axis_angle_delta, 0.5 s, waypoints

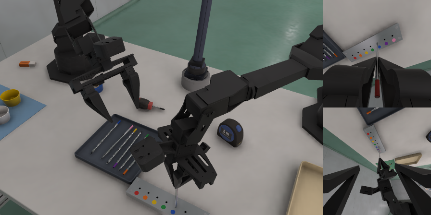R 430 -58 214, 34 61 -71, -87 50 1, 66. L 501 90 110, 16 -12 -98, 64 77 1, 4. Camera 841 185 637, -70 -26 -66, -35 94 0

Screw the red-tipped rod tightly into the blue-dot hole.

right position: 0.0 0.0 0.0; rotation: -0.68 0.73 0.03 0.1; gripper: 6.6
left position: -0.1 0.1 -0.2; rotation: -0.01 0.01 -1.00 52.0; gripper: 1.9
